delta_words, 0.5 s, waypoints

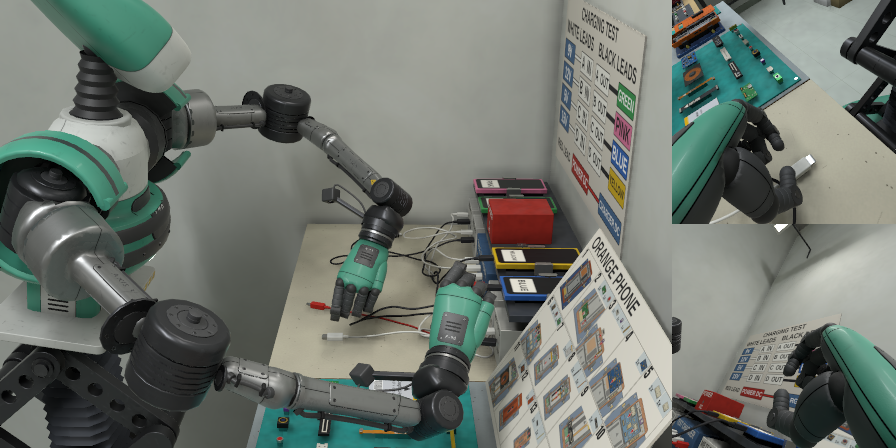R 168 532 1079, 30 19 93, 15 -98 15, 7, tips 17 31 106, 18 63 107, 6 43 74, -10 40 66, -21 39 60. L -8 668 1280, -28 96 8, 26 -1 97, 9, tips 18 -30 107, 18 -65 108, 6 -44 74, -10 -40 66, -21 -39 59. Base. Camera 714, -1 36 93, 100 2 0

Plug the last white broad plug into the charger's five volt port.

R right 0i500499500m500500501r500499500l500500500 L left 4 down 11 near 1 tipnear 1 open 2t500503500i499498500m500500499r500500500l500499500
